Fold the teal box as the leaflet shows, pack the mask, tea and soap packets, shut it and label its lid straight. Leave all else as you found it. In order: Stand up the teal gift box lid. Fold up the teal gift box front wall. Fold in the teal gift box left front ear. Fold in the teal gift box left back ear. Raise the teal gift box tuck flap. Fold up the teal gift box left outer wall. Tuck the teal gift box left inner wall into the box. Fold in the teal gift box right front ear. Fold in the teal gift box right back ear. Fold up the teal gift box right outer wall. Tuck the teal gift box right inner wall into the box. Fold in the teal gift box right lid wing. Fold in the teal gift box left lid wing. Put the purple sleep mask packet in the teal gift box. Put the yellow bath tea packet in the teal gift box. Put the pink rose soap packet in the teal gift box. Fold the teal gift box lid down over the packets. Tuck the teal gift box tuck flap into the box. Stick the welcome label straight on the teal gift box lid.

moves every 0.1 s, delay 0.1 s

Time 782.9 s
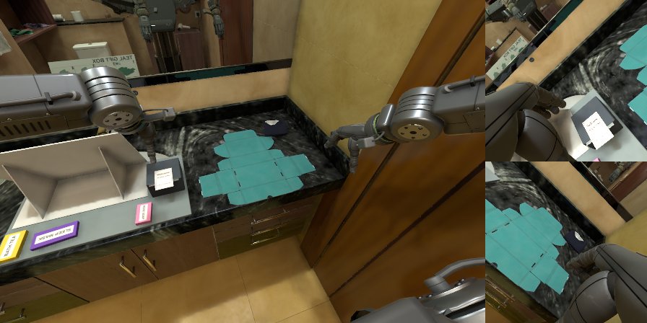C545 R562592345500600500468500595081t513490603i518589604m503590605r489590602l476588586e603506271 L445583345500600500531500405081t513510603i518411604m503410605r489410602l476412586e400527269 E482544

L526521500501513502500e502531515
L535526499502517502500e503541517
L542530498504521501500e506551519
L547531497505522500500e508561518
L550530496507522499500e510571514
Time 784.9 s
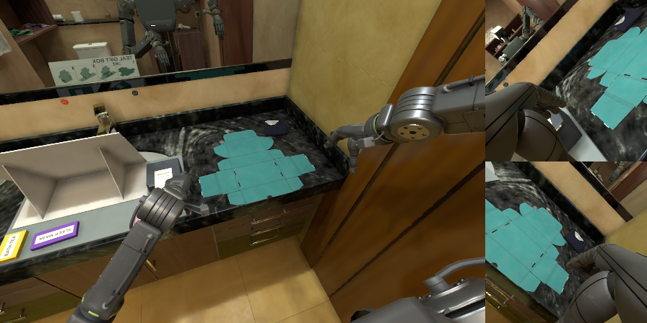C545 R562592346500600500468500595081t513490603i518589604m503590605r489590602l476588586e602505272 L459626339496596526509527404081t513510603i518411604m503410605r489410602l476412586e425621247 E482544

hold
hold
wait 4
L499498498
hold
hold
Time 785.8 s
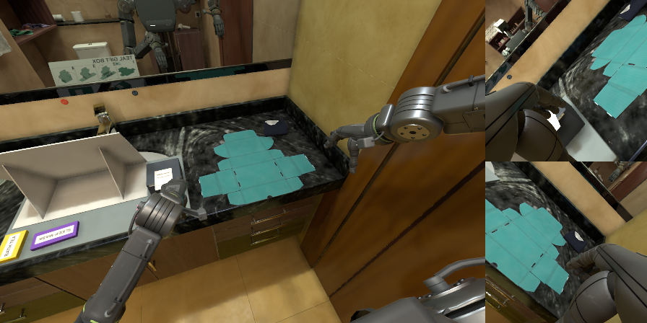C545 R562592346500600500468500595081t513490603i518589604m503590605r489590602l476588586e602505272 L457628338494597525512526404081t513510603i518411604m503410605r489410602l476412586e426622245 E482544

hold
hold
R499500499e503504501
R497502499500498500500e506508502
R493506498500496501500e510514504
R489511498500493502500e514522508
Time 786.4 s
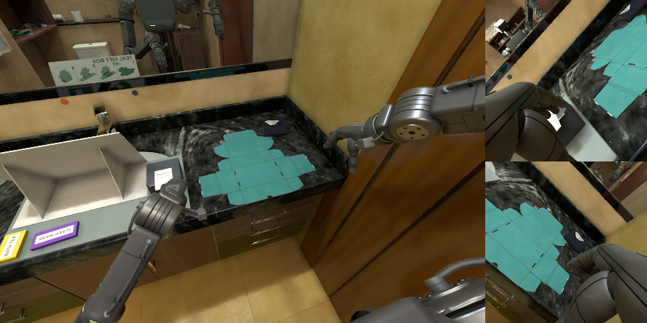C545 R561592346500600500467500595081t513490603i518589604m503590605r489590602l476588586e603506272 L457627338494597525512526404081t513510603i518411604m503410605r489410602l476412586e426622245 E482544

R485516498501490502500e519530510
R481520498501488502500e523540512
R477522498502486503500e524550513
R473524498503485504500e524559513
R470525498505484505500e523569512
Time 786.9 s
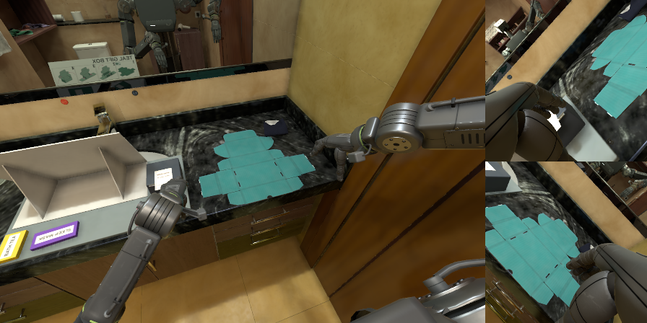C545 R554600345497600501453498588081t513490603i518589604m503590605r489590602l476588586e611519276 L457627338494597525512526404081t513510603i518411604m503410605r489410602l476412586e426622245 E482544

R467525498507483506500e519577510
R464524499508484507500e515585507
R463522500510485508500e507593503
R463521501511488508500e499596499
R464519501512490508500e489598494
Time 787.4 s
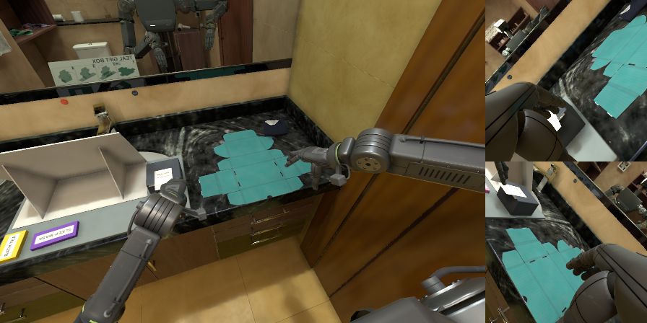C545 R539611346486599509434484573081t513490603i518589604m503590605r489590602l476588586e618552280 L457627337494597525512526404081t513510603i518411604m503410605r489410602l476412586e426623245 E482544

R465517501512493508500e479597490 L499500498
R467516502512496507500e469595485
R470515502511498506500e460590481
R473515501510500506500e452583477
R476515500508502505500e447575474
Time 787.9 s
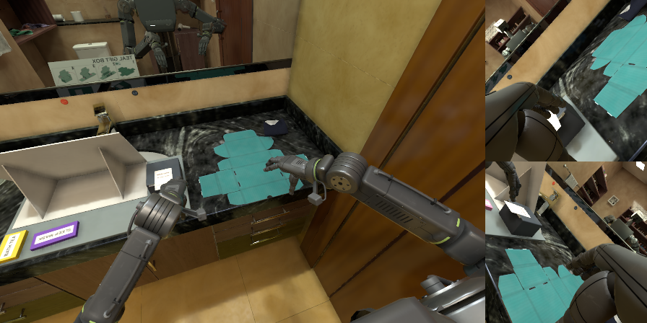C545 R525618348475594524431465563081t513490603i518589604m503590605r489590602l476588586e610592275 L457627337494597525512526404081t513510603i518411604m503410605r489410602l476412586e426622245 E482544

R479515499506504504500e443565473
R482515498504505503500e441555473
R484515497502505502500e442545473
R486515496501505502500e445536475
R488514495500505501500e449528477
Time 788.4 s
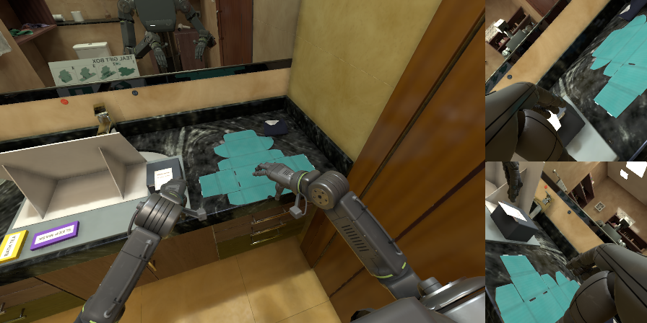C545 R517625348472590532436457564081t513490603i518589604m503590605r489590602l476588586e587620264 L457628337494597525512526404081t513510603i518411604m503410605r489410602l476412586e426623245 E482544

R490512494499504501500e456521481
R492510494498503501500e463515484
R493508495e472510489
R496505497499502500500e481506493
R498502498e489503496
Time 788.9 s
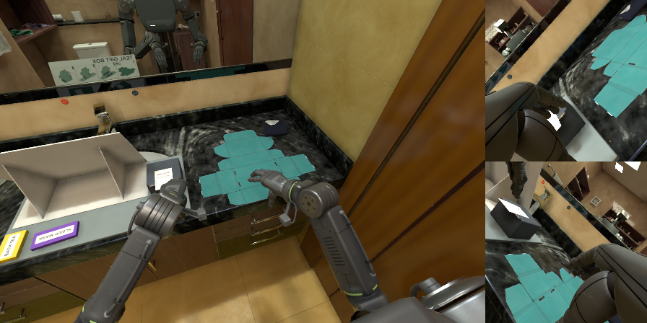C545 R514630346472591532440458568081t513490603i518589604m503590605r489590602l476588586e569629256 L457627337494597525512526404081t513510603i518411604m503410605r489410602l476412586e426622245 E482544

R499500498
hold
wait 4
R500499498
hold
hold
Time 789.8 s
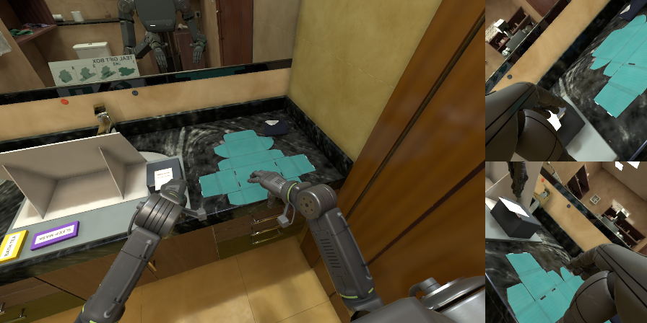C545 R513630346472591532441458569081t513490603i518589604m503590605r489590602l476588586e566629254 L457628337494597525512526404081t513510603i518411604m503410605r489410602l476412586e426622245 E482544

hold
hold
B504498498
B513495493
R500500501 B525491487
B536486482
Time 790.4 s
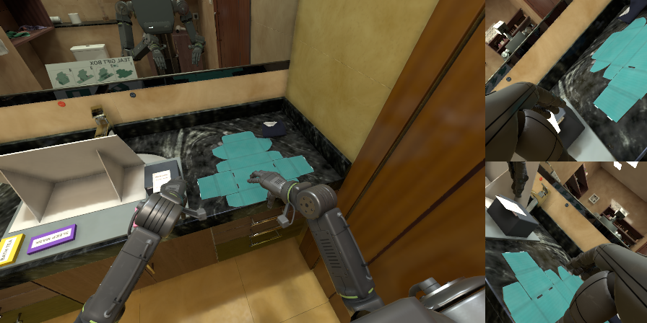C545 R513630347472591532441458569081t513490603i518589604m503590605r489590602l476588586e566630256 L457627338494596526512526404081t513510603i518411604m503410605r489410602l476412586e426623245 E482544

B545482477
B551480474
B553479473
B552479473
B549480474
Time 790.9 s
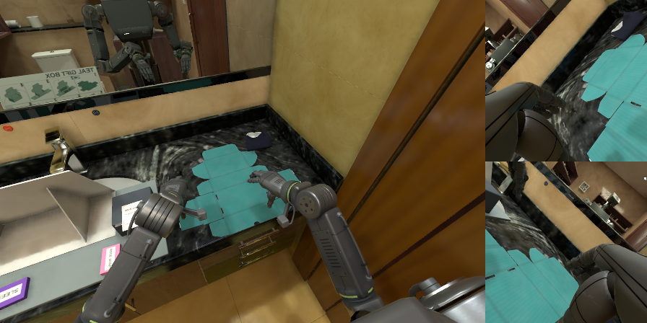C545 R513630346472591531441458569081t513490603i518589604m503590605r489590602l476588586e566629252 L457628337494597525512526404081t513510603i518411604m503410605r489410602l476412586e426622241 E482544

B543483477
B535486482
L500498497500500500500 B524490488
B513495494
hold
